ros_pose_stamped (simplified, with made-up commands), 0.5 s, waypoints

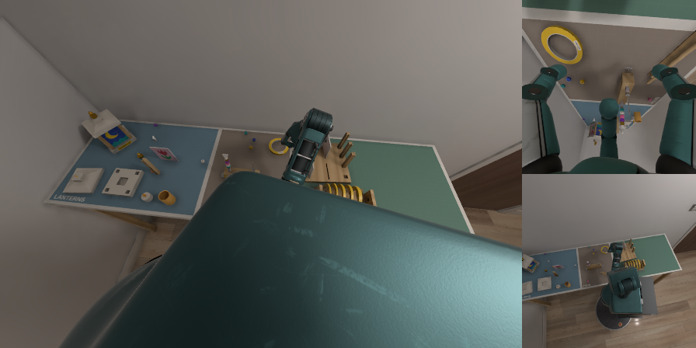R 88 -500 164, 40 5 -92, 23 96 15, 100, tips 0 -77 153, 67 39 152, 18 -11 99. Base. Head -72 61. Camera 49 -62 740, 15 -46 -88, -95 -31 0
pose: {position: {x: 0.0883, y: -0.5004, z: 0.1638}, orientation: {x: 0.128, y: 0.970, z: 0.052, w: 0.199}}
gripper: {position: 0.1001}
thumb: {thumb_x: 0.0000, thumb_y: -0.0767, thumb_z: 0.1527}
index: {index_x: 0.0668, index_y: 0.0386, index_z: 0.1523}
middle: {middle_x: 0.0184, middle_y: -0.0106, middle_z: 0.0993}
base: {forward: 0.0000, left: 0.0000, turn_left: 0.000}
head: {pan: -1.258, tilt: 1.071}

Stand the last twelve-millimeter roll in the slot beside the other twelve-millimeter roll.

pose: {position: {x: 0.1501, y: -0.5756, z: 0.0837}, orientation: {x: 0.052, y: 0.996, z: -0.054, w: -0.056}}
thumb: {thumb_x: 0.0000, thumb_y: -0.0760, thumb_z: 0.1519}
middle: {middle_x: 0.0185, middle_y: -0.0108, middle_z: 0.0998}
